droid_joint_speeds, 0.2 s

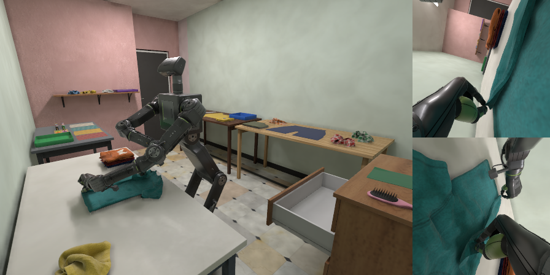R joints 67 -6 -110 100 48 -115 102, 303 5 834, -17 -52 -84, 99 -6 -16, 0, tips 14 38 125, 17 51 126, 6 45 63, -10 43 56, -22 42 51. L joints 49 4 -46 31 119 -53 -137, 610 -45 817, 51 -51 -69, 27 86 -44, 0, tips 14 -39 124, 16 -54 125, 7 -45 62, -10 -44 56, -23 -42 50. Torso joints 464. Base. Camera 642 1142 1370, -57 -78 -27, -81 59 -2

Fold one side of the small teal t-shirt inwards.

[-0.07, -0.12, -0.05, -0.19, -0.05, -0.03, -0.02, 1.00, 0.000, 0.000, 0.000, 0.000, 0.000, 0.000, 0.000, 0.000, 0.000, 0.000, 0.000, 0.000, 0.000, 0.000, 0.000, 0.02, -0.04, 0.05, -0.14, 0.04, -0.08, -0.13, 1.00, 0.000, 0.000, 0.000, 0.000, 0.000, 0.000, 0.000, 0.000, 0.000, 0.000, 0.000, 0.000, 0.000, 0.000, 0.000, 0.001, 0.000, 0.000, 0.00]
